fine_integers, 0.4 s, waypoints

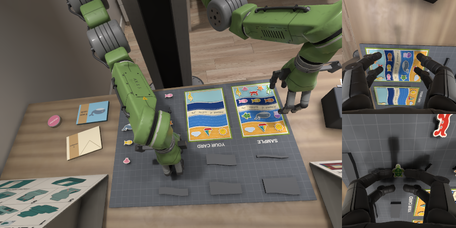R 572 48 816, 0 8 -100, -100 0 0, 21, tips 19 -20 131, 18 17 131, -18 16 131, -18 -16 131. L 423 402 880, 0 0 -100, 100 0 0, 76, tips 18 46 147, 18 -46 147, -18 -46 147, -18 46 147. Base. Camera 730 114 1415, -47 -11 -88, 3 99 -15
57224,4794,81633,-21722,21824,882,2126,1852,-1984,13113,1842,1742,13078,-1842,1595,13090,-1842,-1614,13056,42251,40227,88003,-22192,-22230,20,7579,1837,4596,14676,1842,-4582,14659,-1842,-4586,14655,-1842,4559,14670,0,0,0

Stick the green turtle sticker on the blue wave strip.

57211,4752,81571,-21718,21824,883,588,1852,-1634,12891,1842,1106,12761,-1842,1119,12791,-1842,-1114,12789,42233,40232,88011,-22188,-22227,11,7639,1837,4553,14666,1842,-4645,14650,-1842,-4653,14653,-1842,4595,14670,6,5,0
